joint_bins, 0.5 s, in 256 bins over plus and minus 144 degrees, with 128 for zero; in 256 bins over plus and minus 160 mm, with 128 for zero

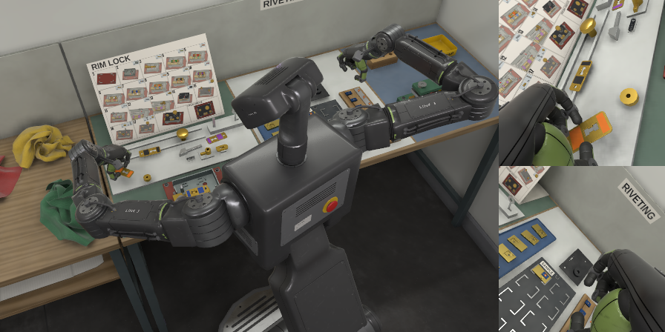R joints 72 122 -66 123 100 -54 4, 299 -487 1098, 0 1 -100, 100 -1 0, 22, tips 16 21 107, 16 73 108, 6 43 74, -10 40 66, -22 39 60. L joints 65 36 -74 56 104 -54 -56, 602 218 862, 0 -2 -100, -49 87 -2, 15, tips 18 -26 107, 18 -66 109, 6 -45 64, -10 -42 57, -22 -41 52. Torso joints 469. Base. Camera -542 517 2169, 53 -38 -76, -60 -80 -2

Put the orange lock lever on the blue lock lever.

128 128 128 128 128 128 128 60 128 128 128 128 128 128 128 128 128 128 128 128 128 128 128 130 124 127 128 133 110 104 0 128 128 128 128 128 128 128 128 127 128 128 128 128 127 127 128 128 128 128
